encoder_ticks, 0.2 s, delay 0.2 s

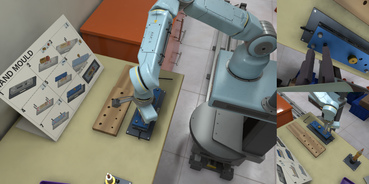R joints -13 60 64 93 141 -74 72, 425 432 827, 2 6 -100, 67 -74 -3, 17. Torso joints 429. Camera 289 852 1520, 21 -58 -79, -95 -33 -1
1898,2726,2777,3110,3650,1207,2865,17,429

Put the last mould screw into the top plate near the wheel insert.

1922,2768,2843,3117,3578,1219,2711,17,428
